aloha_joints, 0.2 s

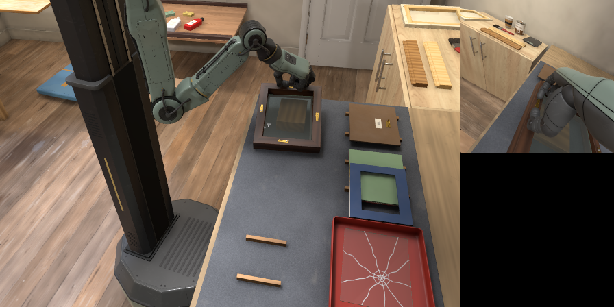R joints -31 -5 138 -1 -92 22, 427 246 99, -2 24 -97, 97 23 3, 14, tips 23 33 129, 24 78 131, 8 54 76, -13 51 67. Torso joints 714. Base. Camera 691 -870 831, -31 68 -67, 92 38 -4
[-0.546, -0.091, 2.409, -0.012, -1.601, 0.388, 0.12, 0.023, 0.033, 0.129, 0.024, 0.078, 0.131, 0.008, 0.054, 0.076, -0.013, 0.051, 0.067, 0.714, 0.000, 0.000, 0.000]

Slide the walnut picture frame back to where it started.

[-0.473, -0.112, 2.423, 0.033, -1.595, 0.334, 0.00, 0.023, 0.045, 0.124, 0.026, 0.063, 0.125, 0.008, 0.053, 0.076, -0.013, 0.051, 0.067, 0.714, 0.000, 0.000, -0.001]
